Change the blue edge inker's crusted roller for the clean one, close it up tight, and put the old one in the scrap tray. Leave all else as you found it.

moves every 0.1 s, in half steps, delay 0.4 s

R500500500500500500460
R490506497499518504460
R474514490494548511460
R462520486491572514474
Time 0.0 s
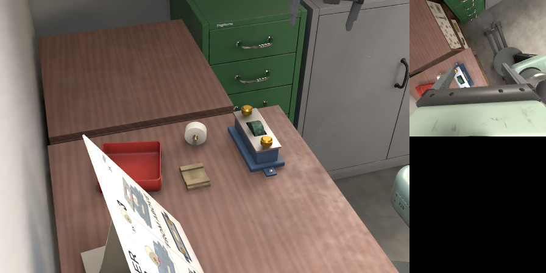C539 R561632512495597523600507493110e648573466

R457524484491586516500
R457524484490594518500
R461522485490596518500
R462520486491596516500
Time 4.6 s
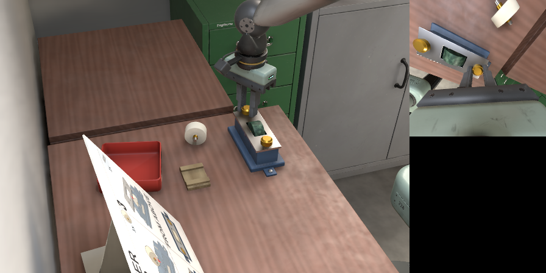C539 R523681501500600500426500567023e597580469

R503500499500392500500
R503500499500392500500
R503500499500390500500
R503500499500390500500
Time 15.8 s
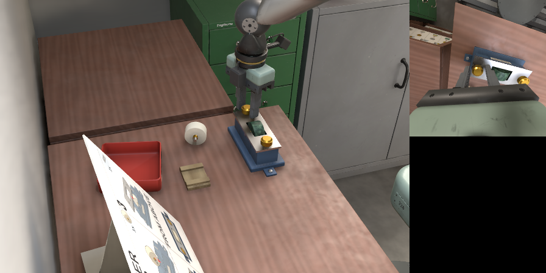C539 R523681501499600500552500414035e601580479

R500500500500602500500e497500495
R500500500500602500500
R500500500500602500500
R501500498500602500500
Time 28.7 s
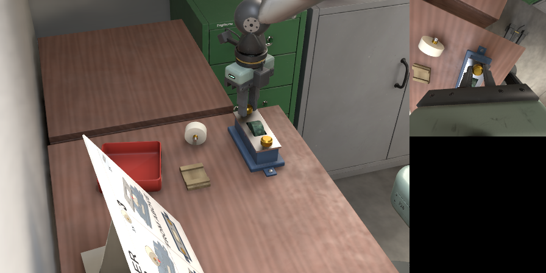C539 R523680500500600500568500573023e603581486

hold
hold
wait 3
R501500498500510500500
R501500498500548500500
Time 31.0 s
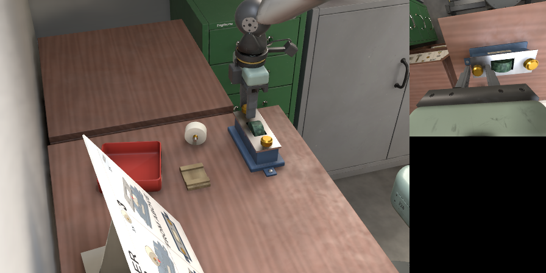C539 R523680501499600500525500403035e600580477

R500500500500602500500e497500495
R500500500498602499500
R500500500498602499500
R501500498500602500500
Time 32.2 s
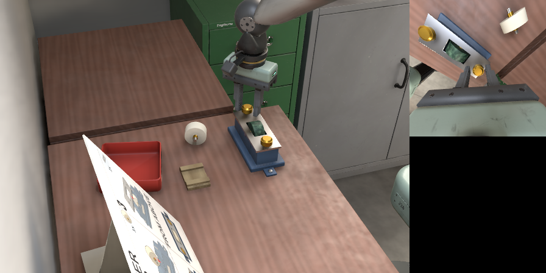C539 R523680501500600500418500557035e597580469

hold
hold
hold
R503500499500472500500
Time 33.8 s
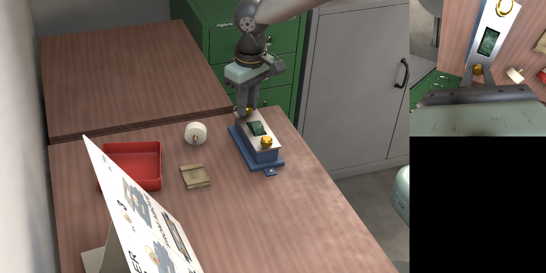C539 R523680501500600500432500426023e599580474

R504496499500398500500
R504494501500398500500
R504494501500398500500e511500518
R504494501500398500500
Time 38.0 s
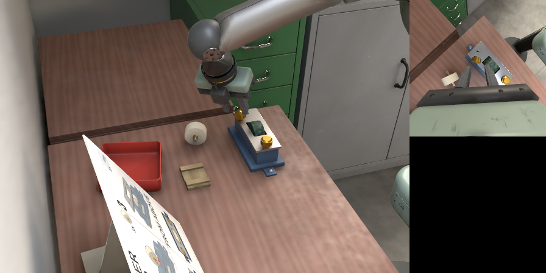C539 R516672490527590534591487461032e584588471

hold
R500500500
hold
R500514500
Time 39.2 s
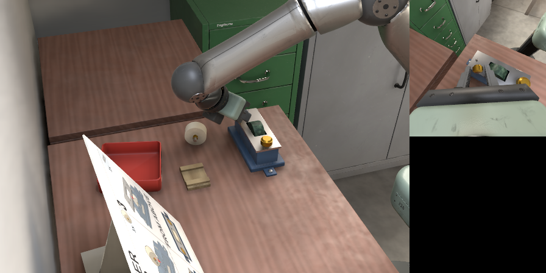C539 R519679495545571555577500436032e573596466

hold
hold
hold
hold
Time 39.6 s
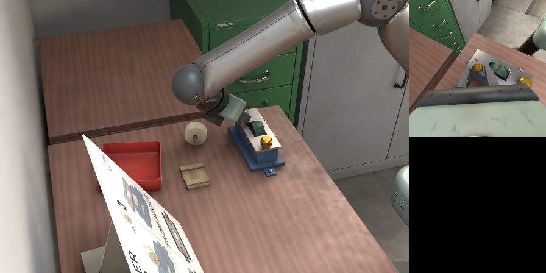C539 R519680495545571554577500436032e572596466

R500490500499500502500
R500476500501502503500
R497466489511512518500
R493462470522528543500
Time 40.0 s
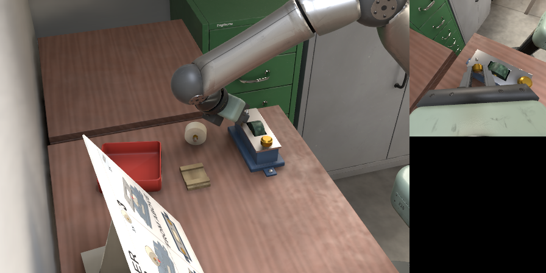C539 R519680495546571554576500436023e572596466

R493468456528538557500
R490486446528544563500
R488498444525546567500
R490502446523548568500
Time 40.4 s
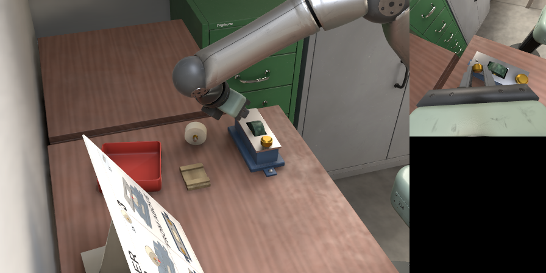C539 R518674493542572555571512431023e575594465

R489502448518548569500
R487504448516548570500
R489504448512548569500
R489506448509548570500
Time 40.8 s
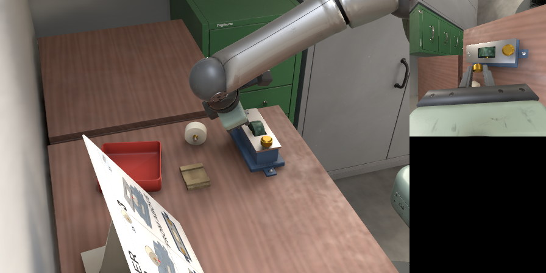C539 R516671482524577560528553420023e583588457

R490514453505548571500
R492528458502546572500
R493544468498546573500e508502475
R496554478496546572500e502506473
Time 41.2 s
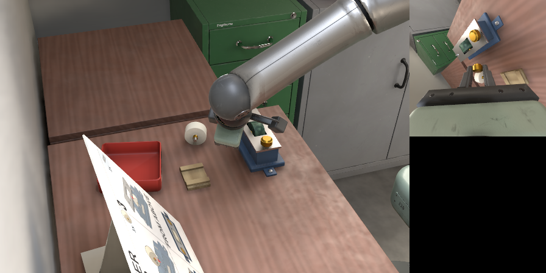C539 R514672470505578563467561428023e589585450

R499562489493540563500
R499562496494528546500
R500550500495516528500
R500534500
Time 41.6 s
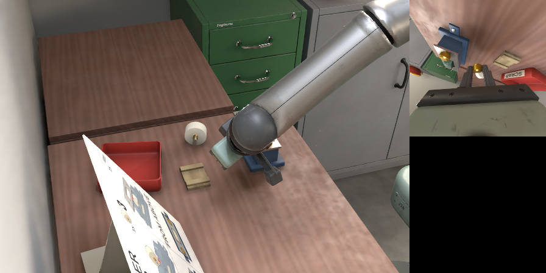C539 R512680462485574565419529449023e592585444

R502518501499502502500
R500508500
hold
R500502500500500500500
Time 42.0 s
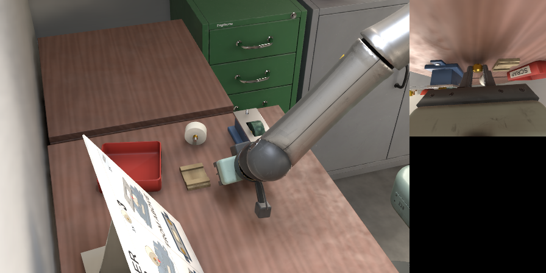C539 R512692461476571566406501465023e590588437

hold
R500502500500500500521
hold
hold
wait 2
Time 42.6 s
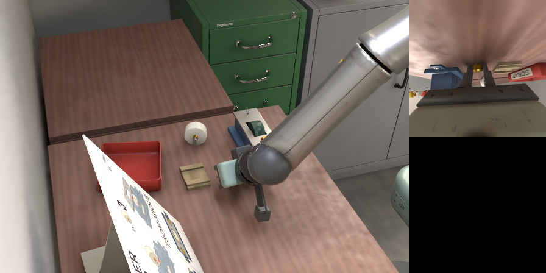C539 R512693461476571566406500466023e589589436

R500486500
R500466500
R500444500487512507500
R500430500468530515500
R507426504454544519500
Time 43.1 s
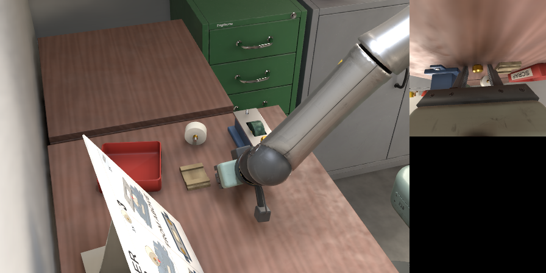C539 R512694461476571566406500466044e589589436

R514432509449554522500
R528452517448560517500
R545476525450562513500
R556492530451564508500
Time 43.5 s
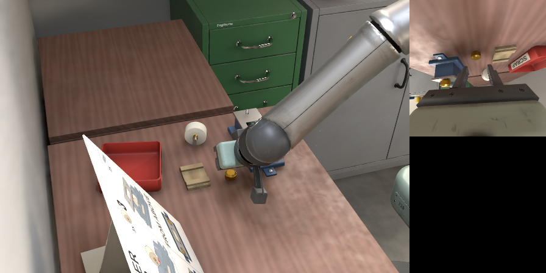C539 R512682461478577561403491476044e596584442

R561498532453564502500
R556514530457564497500
R547534525460562494500
R529546515473544493500
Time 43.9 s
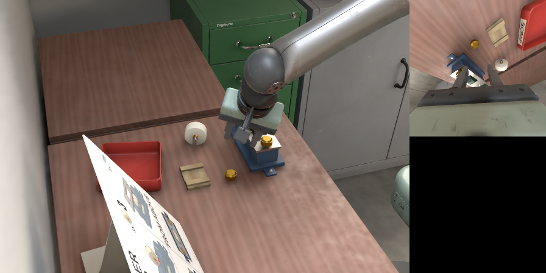C539 R518672465488593534406478526044e606577454

R513544506489518496500
R502530501
R500512500
hold
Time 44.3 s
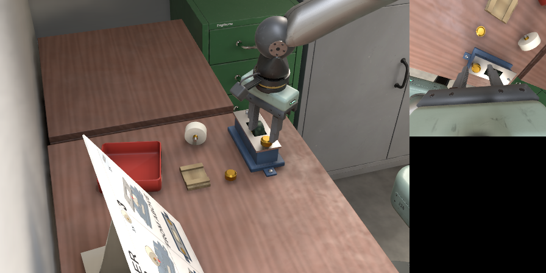C539 R530675471498600505431495572044e612575461

hold
R500500500500500500460
R500500500500500500460
R499500502500500500468
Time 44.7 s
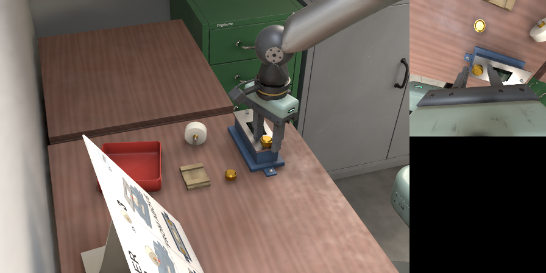C539 R532681472500600500437500578044e608576461

R500500500
hold
R500500500500472500500
R500500500500430500500
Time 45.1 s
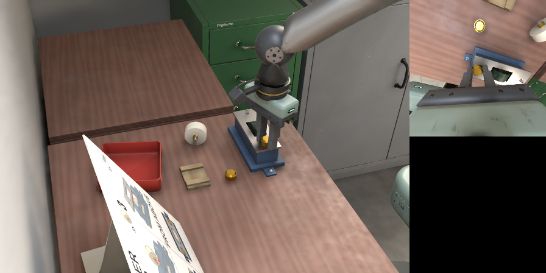C539 R532681472500600500437500578023e608576461

R500500500500406500500
R500500500500398500500
R500500500500396500500
R501500498500398500500
R501500498500398500500
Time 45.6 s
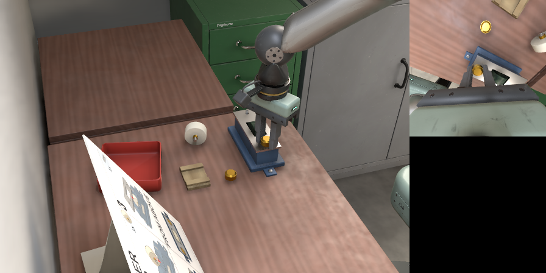C539 R532681472500600500420500560023e608576461

R503500499500398500500
R503500499500398500500
R503500499500396500500
R503500499500396500500
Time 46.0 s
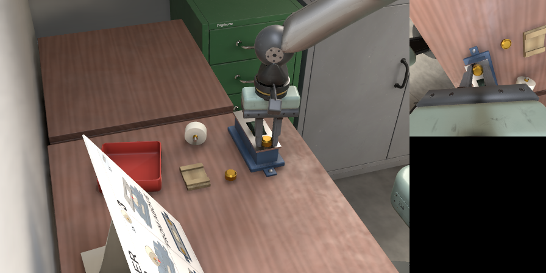C539 R532681472500600500401500486023e609576463

R503500499500398500500
R502500501500398500500
R502500501500398500500
R502500501500398500500
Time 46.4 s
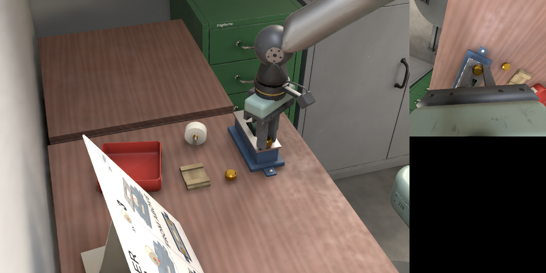C539 R531681472500600500440500420023e609576464

R502500501500398500500
R502500501500396500500
R502500501500398500500
R502500501500398500500
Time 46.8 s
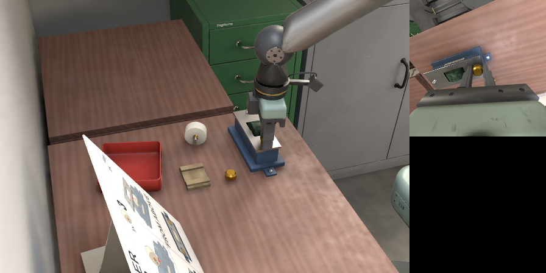C539 R531681472500600500515500401023e609576465

R502500501500398500500
R501500503500398500500
R501500503500396500500
R501500503500398500500
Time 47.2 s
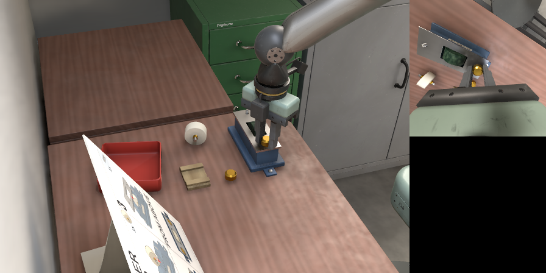C539 R531681472500600500581500441023e609576466

R501498503500398500500
R501498503500398500500
R501498503500398500500
R499498502500424500500
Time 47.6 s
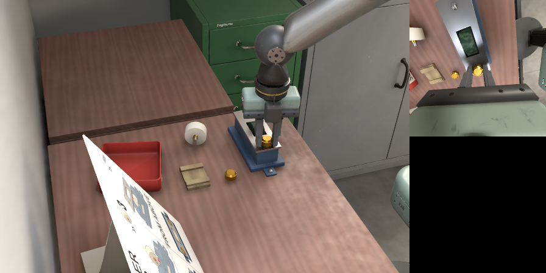C539 R532681472500600500599500516023e609576468

R499498502500466500500
hold
hold
R499500502500502500512
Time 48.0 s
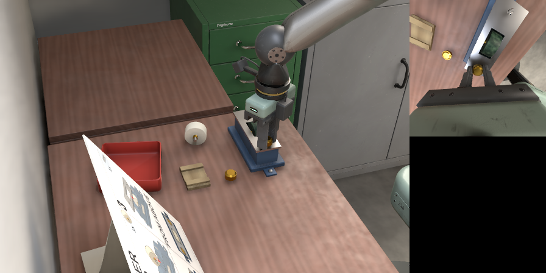C539 R532681472500600500567500575023e609576469

hold
R500498500
R501498498500500500500
R500500500500510500500
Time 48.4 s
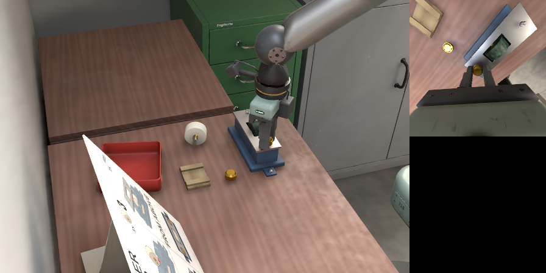C539 R532681472500600500546500589023e609576469

R500502500500548500500
R500500500500584500500
R500500500500600500500
R500500500500602500500
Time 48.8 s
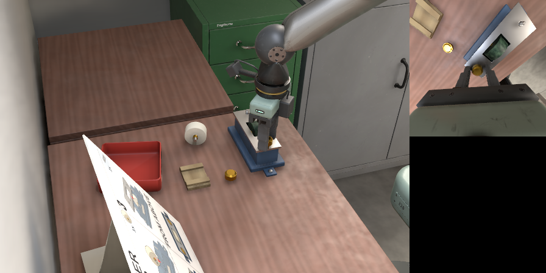C539 R532681472500600500546500589035e609576469

R500500500500602500500
R500500500500602500500
R500500500500602500500
R500500500500602500500
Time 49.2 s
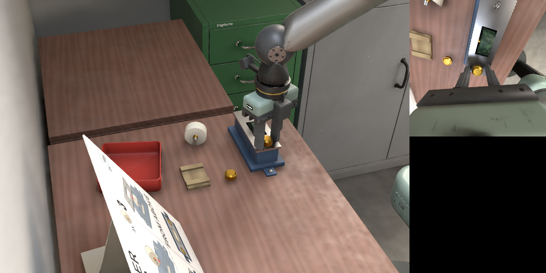C539 R532681472500600500586500552035e609576468

R500500500500602500500
R500500500500602500500
R500500500500602500500
R500500500498602499500
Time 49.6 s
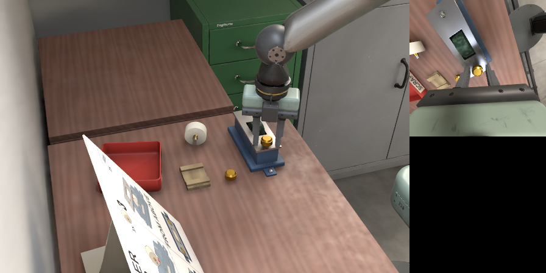C539 R532681472500600500597500476035e609576467

R500500500498602499500
R500500500500602500500
R500500500500602500500
R500500500500602500500
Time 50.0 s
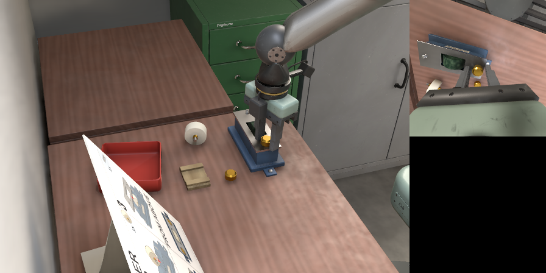C539 R532681472500600500552500415035e609576466

R500500500500602500500
R500500500500602500500
R500500500500602500500
R500500500500602500500
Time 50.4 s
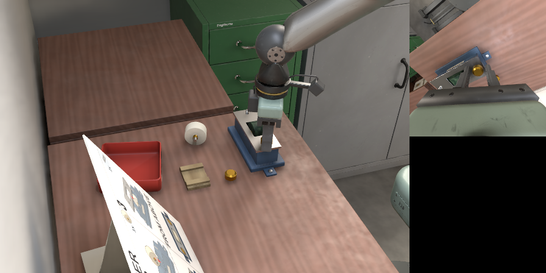C539 R532681472500600500476500403035e609576464

R500500500500602500500
R500500500500602500500
R500500500500602500500
R500500500500602500500
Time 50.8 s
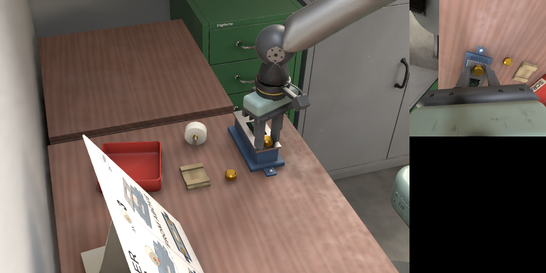C539 R532681472500600500415500448035e609576463

R500500500500602500500
R500500500500602500500
R500500500500602500500
R501500498500592500500
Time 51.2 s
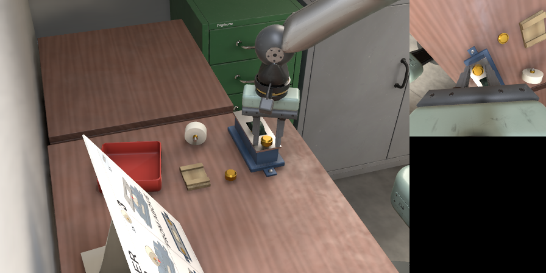C539 R532681472500600500403500524035e609576461

R501500498500554500500
R500500500500518500500
hold
hold
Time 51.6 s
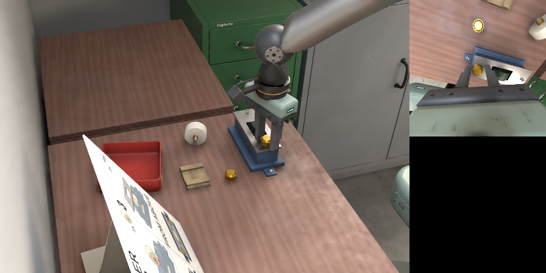C539 R532681472500600500440500580035e608576460

R500500500500500500465
hold
hold
hold
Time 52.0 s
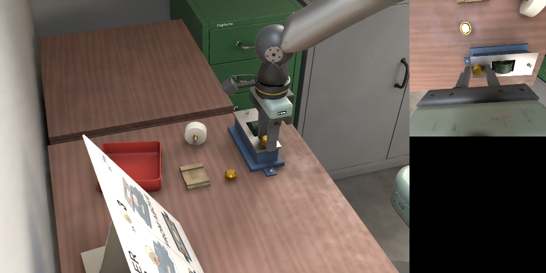C539 R532681472500600500471500596035e608576459

R500500500500488500500
R500500500500452500500
R500500500500416500500
R500500500500400500500
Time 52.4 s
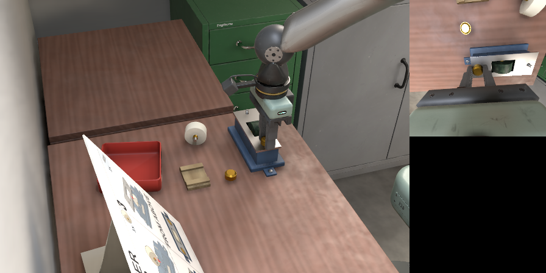C539 R532681472500600500471500596023e608576459

R500500500500398500500
R500500500500398500500
R500500500500398500500
R500500500500398500500
